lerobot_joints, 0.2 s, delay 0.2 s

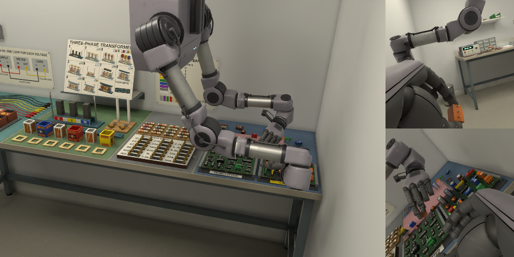R joints 25 -1 65 63 -109 -7, 414 -62 150, -83 47 -30, 55 79 -28, 30, tips 15 24 124, 22 69 125, 5 69 125, -11 40 66, -27 38 59. L joints 10 7 85 78 -108 -64, 359 109 124, -42 -48 -77, -12 87 -48, 9, tips 14 -29 124, 22 -62 125, 5 -45 63, -12 -42 56, -28 -40 51. Torso joints 608. Base. Camera 472 -1288 844, -25 87 -42, 96 29 3
{"right_j1.pos": 24.8, "right_j2.pos": -1.0, "right_j3.pos": 64.7, "right_j4.pos": 63.2, "right_j5.pos": -108.9, "right_j6.pos": -7.0, "right_grip.pos": 31, "right_thumb_x.pos": 14.9, "right_thumb_y.pos": 24.4, "right_thumb_z.pos": 123.9, "right_index_x.pos": 22.5, "right_index_y.pos": 69.0, "right_index_z.pos": 125.1, "right_middle_x.pos": 5.0, "right_middle_y.pos": 69.0, "right_middle_z.pos": 125.2, "right_ring_x.pos": -11.3, "right_ring_y.pos": 40.1, "right_ring_z.pos": 65.6, "right_little_x.pos": -27.1, "right_little_y.pos": 37.9, "right_little_z.pos": 59.0, "left_j1.pos": 9.8, "left_j2.pos": 6.9, "left_j3.pos": 84.6, "left_j4.pos": 78.5, "left_j5.pos": -107.6, "left_j6.pos": -64.4, "left_grip.pos": 10, "left_thumb_x.pos": 14.3, "left_thumb_y.pos": -28.7, "left_thumb_z.pos": 123.8, "left_index_x.pos": 21.7, "left_index_y.pos": -61.7, "left_index_z.pos": 125.4, "left_middle_x.pos": 5.0, "left_middle_y.pos": -44.6, "left_middle_z.pos": 63.0, "left_ring_x.pos": -11.7, "left_ring_y.pos": -42.5, "left_ring_z.pos": 55.9, "left_little_x.pos": -27.8, "left_little_y.pos": -40.2, "left_little_z.pos": 50.9, "t1.pos": 607.5, "forward.pos": 0.0, "left.pos": 0.0, "turn_left.pos": 0.0}

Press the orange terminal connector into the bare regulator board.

{"right_j1.pos": 25.4, "right_j2.pos": -0.7, "right_j3.pos": 64.2, "right_j4.pos": 71.1, "right_j5.pos": -108.6, "right_j6.pos": -18.2, "right_grip.pos": 31, "right_thumb_x.pos": 15.0, "right_thumb_y.pos": 24.4, "right_thumb_z.pos": 123.9, "right_index_x.pos": 22.3, "right_index_y.pos": 69.0, "right_index_z.pos": 125.1, "right_middle_x.pos": 5.0, "right_middle_y.pos": 69.1, "right_middle_z.pos": 125.2, "right_ring_x.pos": -11.4, "right_ring_y.pos": 40.1, "right_ring_z.pos": 65.7, "right_little_x.pos": -27.2, "right_little_y.pos": 38.0, "right_little_z.pos": 59.5, "left_j1.pos": 10.8, "left_j2.pos": 5.5, "left_j3.pos": 83.5, "left_j4.pos": 85.9, "left_j5.pos": -106.7, "left_j6.pos": -77.4, "left_grip.pos": 0, "left_thumb_x.pos": 17.1, "left_thumb_y.pos": -41.2, "left_thumb_z.pos": 121.0, "left_index_x.pos": 20.8, "left_index_y.pos": -50.1, "left_index_z.pos": 121.6, "left_middle_x.pos": 5.0, "left_middle_y.pos": -44.7, "left_middle_z.pos": 63.0, "left_ring_x.pos": -11.6, "left_ring_y.pos": -42.1, "left_ring_z.pos": 56.2, "left_little_x.pos": -27.6, "left_little_y.pos": -40.3, "left_little_z.pos": 50.9, "t1.pos": 607.5, "forward.pos": 0.0, "left.pos": -0.2, "turn_left.pos": 0.0}
